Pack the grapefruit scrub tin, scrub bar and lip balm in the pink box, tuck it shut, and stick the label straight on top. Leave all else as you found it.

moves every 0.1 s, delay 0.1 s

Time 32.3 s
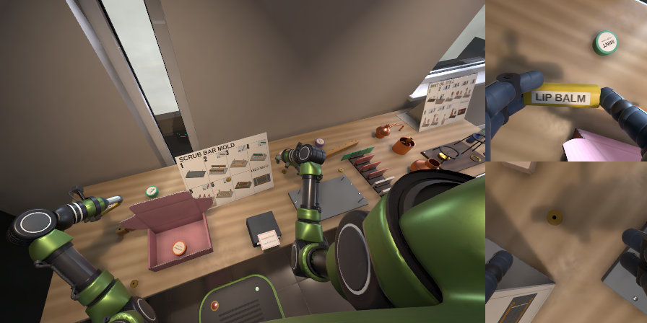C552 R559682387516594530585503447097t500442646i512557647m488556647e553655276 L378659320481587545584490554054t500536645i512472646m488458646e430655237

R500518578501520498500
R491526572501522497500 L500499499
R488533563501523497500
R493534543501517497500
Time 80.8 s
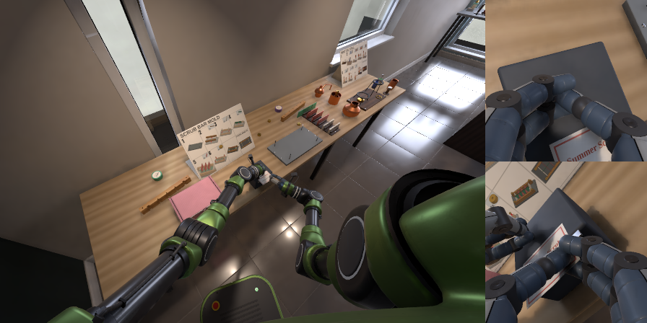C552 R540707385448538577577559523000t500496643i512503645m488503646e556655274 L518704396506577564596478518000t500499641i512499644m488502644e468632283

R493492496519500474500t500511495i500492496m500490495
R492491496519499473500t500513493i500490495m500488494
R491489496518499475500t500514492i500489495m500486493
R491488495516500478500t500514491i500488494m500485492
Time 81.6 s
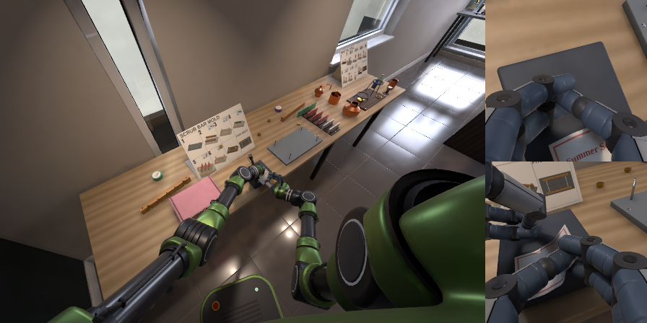C552 R537701383466528590594502535000t500498642i512502645m488504646e550657260 L518704396506577564596478518000t500499641i512499644m488502644e468632283

R498494498503500497500t500509496i500493497m500491496
R498495498502500498500t500503499i500497499m500496499
hold
Rt500504498m500495498
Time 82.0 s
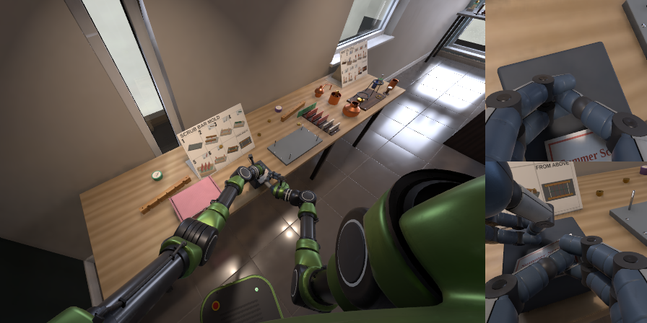C552 R536699383467527591594497535000t500498643i512503645m488502645e550657258 L519704396506577564596478518000t500499641i512499644m488502644e469632283

Rt500505498
R500499499
hold
R500498498 L499501497
R504492493501500498500 L497491495
R505485487503500497500 L492478492499500499500
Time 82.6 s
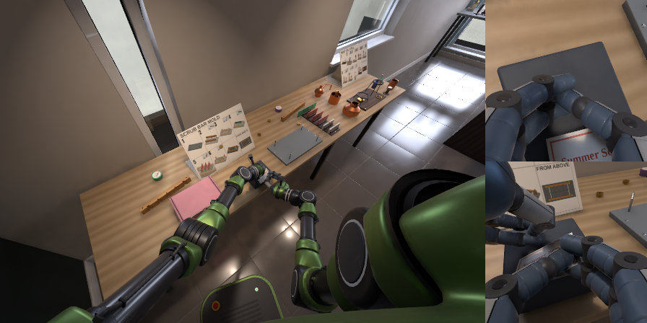C552 R536698382467526591594497535000t500498643i512504645m488502646e550657258 L518704396506577564596478518000t500499641i512499644m488502644e469632283

R497478478506498498500 L478464489497499498500t500489494m500510495
R482476471509497500500 L463457486494498498500i500510495
R460482471509496502500 L446462483491496498500i500509495m500510495
R443490476508495502500t500506497i500494498m500494497 L436470481490495497500t500490494m500509495
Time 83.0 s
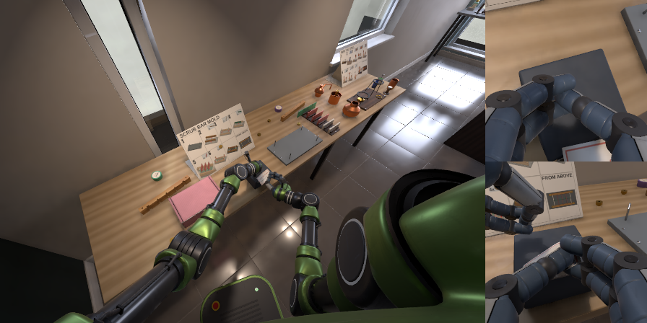C552 R535692376466522591593493536000t500498643i512504645m488502646e547657250 L512695393507579561595477519000t500499642i512499644m488501644e463640275

R431498481507495502500 L430478480490495497500t500490495i500509496
R428501483506496502500t500508496i500493497m500492496 L429482479491496497500t500490494
R427502483506496502500t500510495i500491496m500491495 L429485477492496497500
R428502482505495501500t500512494i500490495m500489495 L430487474492495497500t500491495i500508496m500508496
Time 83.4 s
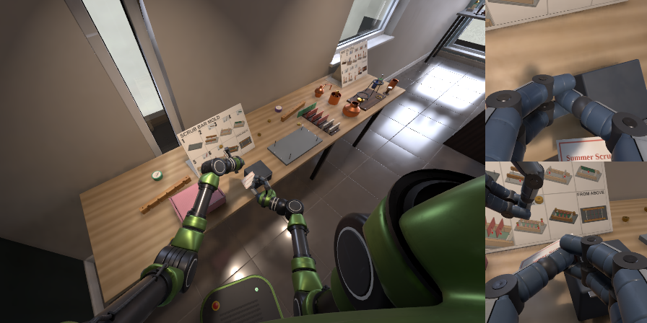C552 R513690369461513591591491540000t500498643i512503646m488502646e550656242 L490686386506585552593476527000t500499642i512499645m488501645e453646268

R428502481505495501500t500514492i500488494m500487493 L430488471492495497500
R428501480504495500500t500515491i500487493m500486492 L431490468491495497500
R427501480504495500500 L432493465491494496500t500492496
R427502480503494500500 L434496463490493496500m500508496
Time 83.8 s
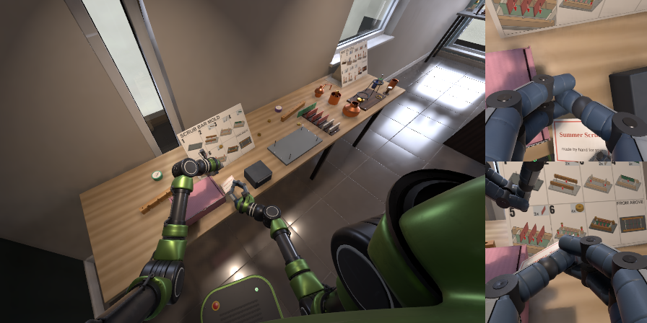C552 R488690363457507590589490544000t500499643i512502645m488502646e555656244 L465681377507589544591476535000t500499642i512499645m488501645e445650260

R427505480503494499500 L437502459489492495500i500507496m500507496
R430507480503493498500 L441508456488491494500t500493496
R438508483502494498500 L447520453486489493500
R450507486502494498500 L454530454486487492500t500491495i500508496m500508496
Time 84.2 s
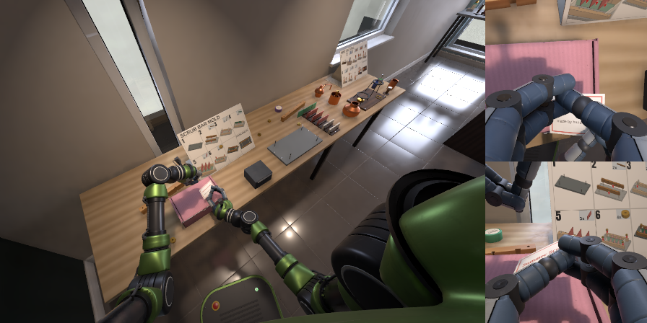C552 R463692356451504587586487549000t500499642i512502645m488502645e555657252 L443682362509594534585475546000t500499642i512499645m488500645e439652253

R469505491 L464535461487487492500t500490495i500509496m500509496
L475534470489489493500
Rt500509495i500492496m500491495 L486523482493493495500t500492496i500508496m500508496
R500499500t500504499i500496499m500495498 Lt500496498i500505498m500505498
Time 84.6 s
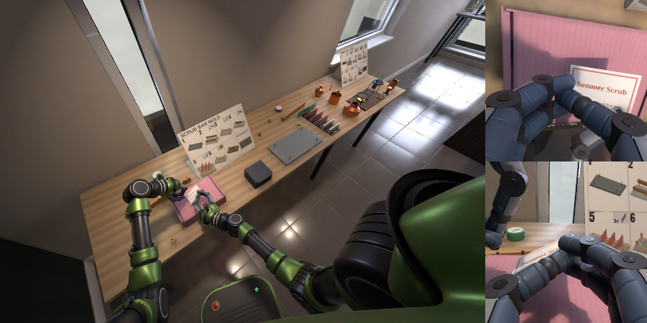C552 R450694352447503585584485553000t500499642i512502645m488502645e551657258 L429693348515597521575475562000t500499642i512499645m488500645e438654245

Li500504498m500504498
Lt500496498
Rt500504499i500496498m500496498
hold
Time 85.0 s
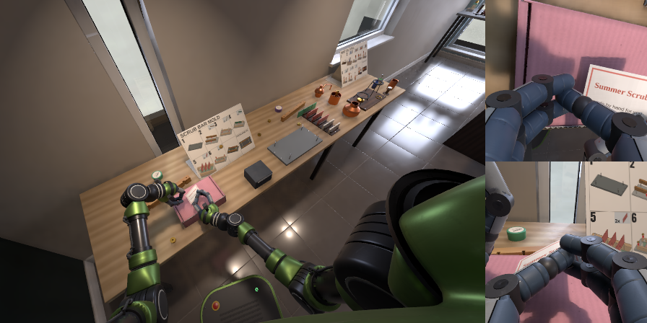C552 R449694352447504585583485553000t500498643i512503646m488502646e551657258 L428696346516597518572476565000t500499642i512498645m488500645e437654244

Rt500502499i500497498m500497498
Li500505498m500505497
R502500500 L501500500
Rt500504498i500495498m500495498
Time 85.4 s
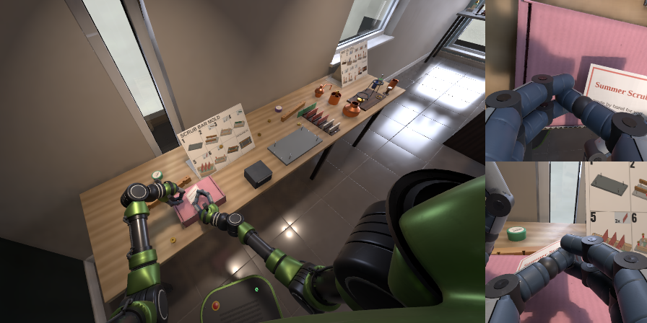C552 R449694353447504585583485553000t500498643i512504646m488503646e551657258 L428696346516597518572476565000t500499642i512498645m488500645e437654245

Lt500495497i500506497
L501499499
R500499499 Lt500494497m500506497
L501499499t500492496i500508496m500507496
hold
Lt500493497i500507497
hold
Lt500494497i500506497m500506497
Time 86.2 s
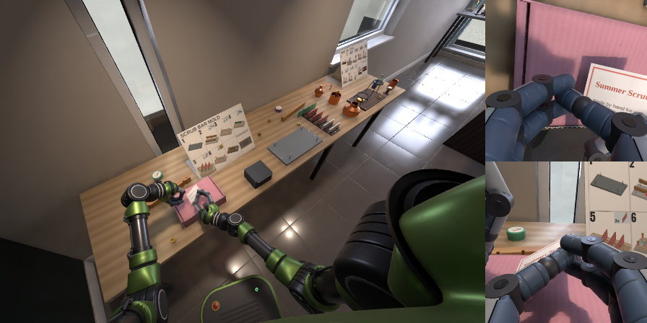C552 R449694353447504585583485553000t500498643i512504646m488502646e551657258 L428696346516597518572476565000t500499643i512498646m488499645e437654245

Lt500497498i500504498m500504498
hold
Lt500496498i500505498
Lt500493496i500507496m500507496
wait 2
Lt500490495i500509496m500509496
Li500510495m500509495
Li500509496m500509496
Lt500494497i500506497m500506497
Lt500495498i500505498m500505498
Lt500496498i500505498m500505498
Lt500497498i500504498m500504498
Lt500498499i500503498m500503498
Li500504498
Lt500494497i500506497m500506497
Lt500493496i500508496m500507496
Lt500494497i500507497m500507497
Lt500494497
Lt500493497i500507497m500507497
Lt500495498i500506498m500505498
Lt500497499i500504498m500504498
Lt500500501i500502499m500502499
Lt500501500i500501499m500501499
Lt500502501i500501500m500500499
hold
Lt500496498i500506497m500505498
Lt500497498i500505497
Lt500498499m500504499
Lt500497499m500504498
Li500505498m500504498
Lt500497499i500504498m500503498
Lt500499500i500503499m500502499
Lt500499500i500502499
Lt500499500m500502499
Lt500501500i500502499m500501499
Lt500502501i500501500m500500499
Lt500501500i500502499m500501499
Lt500497499i500505498m500505498
Lt500496498i500506497
Lm500505498
Lt500499500i500503499m500502499
hold
Lt500499500
Lt500502501i500501499m500500499
Lt500503501i500500499m500499500
Lt500502501i500501499m500501500
Lt500497498i500505497m500505498
Lt500495498i500507497m500506497
Lt500497499i500506498m500505498
Lt500496499m500505498
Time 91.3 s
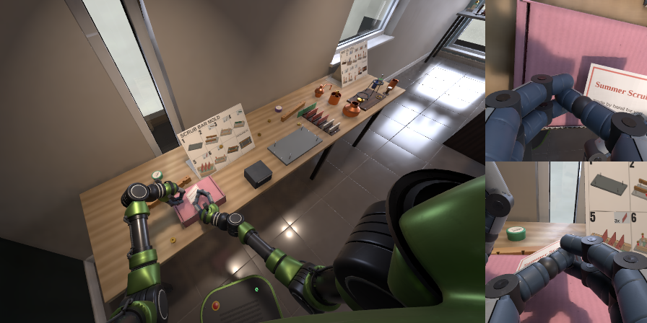C552 R449694353447504585583485553000t500498643i512504646m488502646e551657258 L428696346516597518572476565000t500499643i512498646m488499646e437654245

Lt500499500i500503499m500502499
Lt500505502i500499500m500498500
Lt500506503i500498501m500497501
Lt500504502i500499500m500499500
Lt500501500i500503499m500502499
Lt500502501i500501499m500501500
Lt500501501i500502499m500501500
Lt500499500i500503498m500502499
Lt500502501i500501499m500500499
Lt500505502i500499500m500498500
Lt500502501i500502500m500500499
Lt500498499i500505498m500504498
hold
Lt500499500i500503498m500502499
Li500503498m500502499
hold
R501500499 L502500500
R502504499 L506503504t500501500i500503499
R503509499 L510507508m500502499
R503513500 L514510511t500499500m500503499
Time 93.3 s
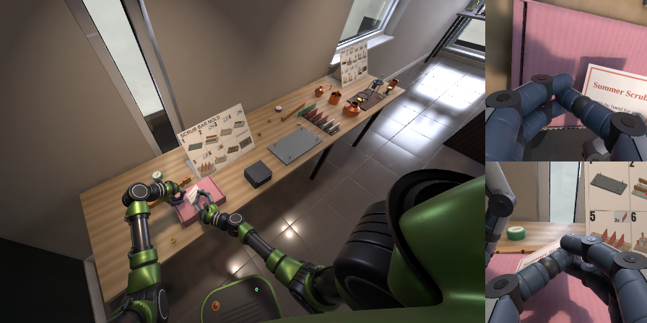C552 R450695353447504585583485553000t500498643i512504646m488502646e551657258 L429697347516597518572476565000t500499643i512498646m488499645e437654245

R503514501 L516512512t500497499i500505498m500504498
R504514501 L515512511t500498499
R504512501 L513512508t500502501i500502499m500501500
R504510501 L510512506
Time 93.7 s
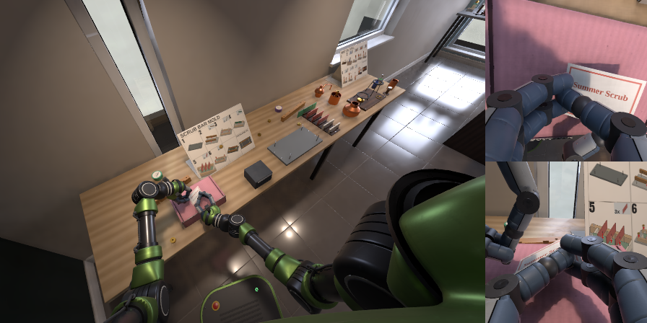C552 R451700353447504585583485553000t500498643i512504646m488502646e549657259 L434701351516597518572476565000t500499643i512498646m488499645e438654247

R503508501 L507512504t500499500i500503499m500502499
R502506501 L505511502t500501500i500502499m500501499
R501505500 L503510501t500502501i500501499m500500499
R500503499 L503510501
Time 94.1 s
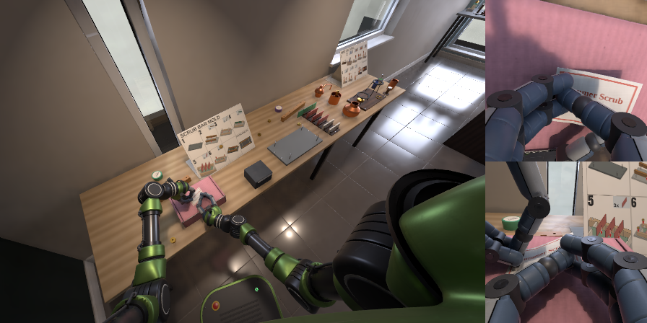C552 R452703354447504585583485553000t500498643i512504646m488502646e548657260 L436705353516597518573476564000t500500643i512498646m488499646e438654248

R499501498 L503509501t500496499i500505498m500504498
R498501498 L504509502t500492496i500508497m500507497
R498501498 L506509503
Rt500505498i500494498m500494497 L507509503t500495498i500506498m500506498
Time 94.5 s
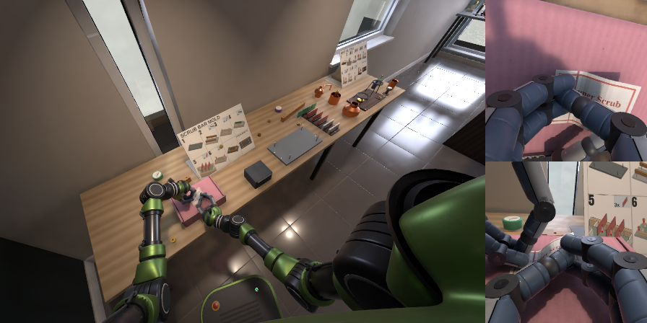C552 R451703354447503585583485553000t500499643i512504646m488503646e548657262 L437706355516597519572475564000t500498642i512499645m488500645e438654250

R498501499499500500500t500506497i500493497m500492496 L506509503t500495498
Rt500507497i500492497 L505509501
Rm500491496 Lt500496498m500505498
Rt500507496i500491496m500490495
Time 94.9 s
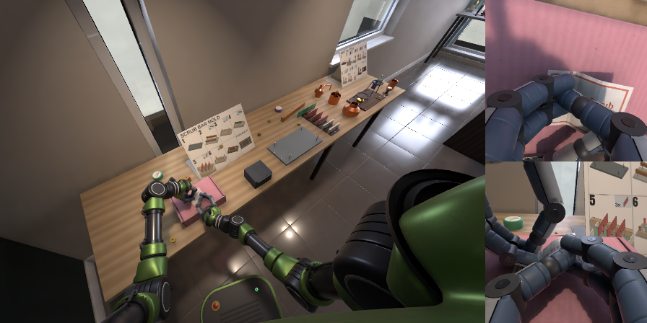C552 R450703354447503585583485553000t500500643i512504646m488504646e547657262 L438706356516597519572475564000t500498642i512499645m488500645e438653251

Rt500505497i500492496m500491496
Rm500492496 Lt500493497i500507497m500507497
Lt500492496i500508496
R500502499t500501499i500497498m500496498
R501502499t500492502i500504500m500504500
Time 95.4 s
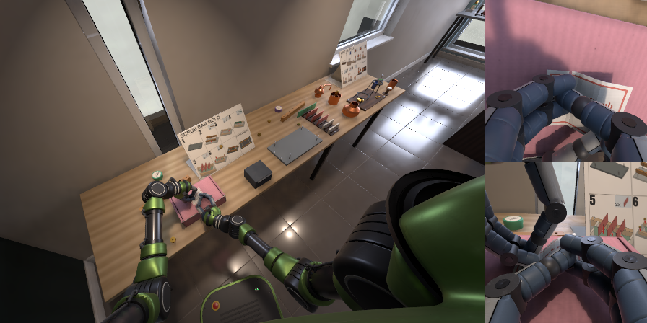C552 R450703354447503585583485553000t500500643i512504646m488504646e547657262 L438706356516597519572475564000t500498642i512500644m488500645e438653251

R502501499t500487503i500508501m500508501 Lt500491495i500509496m500509496
R503501500t500487503m500509500 Li500510496
R504500500m500508500 Lt500490495
R505500500t500497500 Lt500489494i500510495m500510495
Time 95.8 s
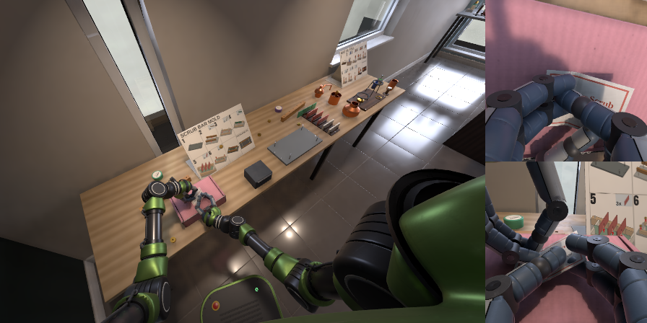C552 R451703354447504584583485553002t500489645i512510646m488507646e548657262 L438706356516597519572475564000t500498641i512500644m488500644e438653251

R507500500m500508501 Lt500490495m500509496
R508499500m500509502 Li500510496
R508499499m500510502 Li500510495m500510495
R508499499m500511502 Li500509496m500509496
